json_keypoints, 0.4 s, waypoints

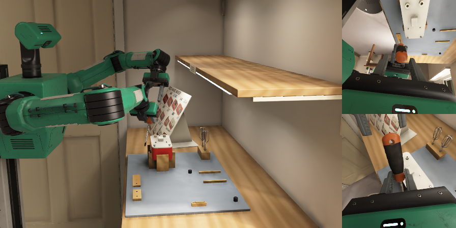R 511 70 214, 20 74 -64, 96 -27 -1, 26. L 522 135 294, -16 -59 -79, 97 -25 -1, 50. Base. Camera 595 -1499 577, 0 98 -21, 100 -1 -1
{"right": {"points": [487.3, -19.3, 290.7, 489.0, 76.2, 214.4, 533.6, 63.6, 213.8]}, "left": {"points": [541.7, 205.0, 388.9, 556.5, 125.6, 293.3, 488.4, 143.6, 293.9]}, "base": [0.0, 0.0, 0.000]}

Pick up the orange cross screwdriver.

{"right": {"points": [487.5, -20.0, 290.7, 501.9, 71.9, 214.4, 521.1, 66.5, 214.1]}, "left": {"points": [535.3, 160.5, 333.6, 551.2, 82.0, 237.6, 482.9, 99.3, 238.0]}}
